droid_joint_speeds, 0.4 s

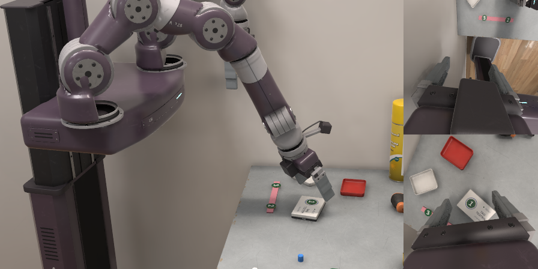R joints -33 44 55 55 100 7 69, 472 114 862, 30 35 -89, 73 -69 -2, 94. L joints 18 -8 23 141 0 25 -18, 246 250 1084, 0 0 -100, 0 -100 0, 94. Torso joints 812. Camera 718 -1291 1578, -33 87 -37, 94 33 -6

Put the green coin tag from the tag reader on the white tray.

[-0.01, 0.04, 0.01, -0.05, 0.01, 0.00, 0.00, 0.43, 0.00, 0.00, 0.00, 0.00, 0.00, 0.00, 0.00, 0.00, 0.000]
